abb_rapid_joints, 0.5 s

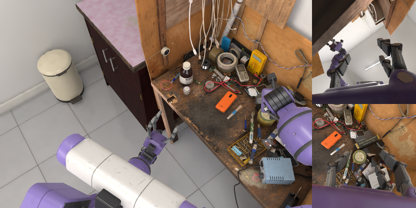R joints 147 108 -110 110 -106 63 38, 661 -443 199, 55 -19 -81, -7 -98 19, 88. L joints 58 0 -2 45 -14 90 0, 612 -37 25, 30 -34 89, 40 90 20, 88. Torso joints 283. Camera 14 -158 1107, 53 14 -83, 16 -98 -6
T_ROB_R: MoveAbsJ [147.3,107.8,-110.2,109.6,-106.1,63.1,37.5], vmax, fine, tool0;
T_ROB_R: g_MoveTo 87.9;
T_ROB_L: MoveAbsJ [57.6,0.3,-2.1,45.4,-14.2,90.4,-0.2], vmax, fine, tool0;
T_ROB_L: g_MoveTo 87.7;
Set_torso [283.3];

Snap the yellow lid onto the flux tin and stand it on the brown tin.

Stop;
